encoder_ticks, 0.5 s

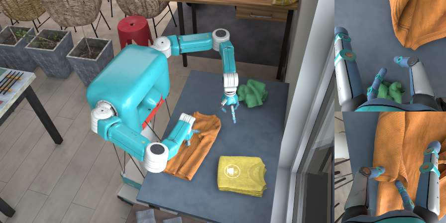R joints 84 32 -90 111 93 -63 127, 299 -23 29, -23 16 -96, 79 -54 -28, 35, tips 0 -24 123, 91 0 113, 0 24 123, -92 0 112. L joints 77 55 -73 103 -92 83 -79, 461 206 95, 0 -2 -100, -80 -61 1, 27, tips 0 20 123, 96 0 109, 0 -20 123, -96 0 109. Torso joints 413. Base. Camera 841 -870 1369, -40 54 -74, 87 48 -12
3008,2408,1020,3313,3111,1332,3495,35,0,-24,123,91,0,113,0,24,123,-92,0,112,2928,2673,1213,3223,1003,2998,1150,27,0,20,123,96,0,109,0,-20,123,-96,0,109,413,0,0,2048

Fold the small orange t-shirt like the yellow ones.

3001,2408,1019,3309,3111,1337,3488,30,0,-19,123,96,0,109,0,20,123,-97,0,108,2928,2673,1213,3222,1003,2998,1150,27,0,20,123,95,0,109,0,-20,123,-96,0,109,413,0,0,2048
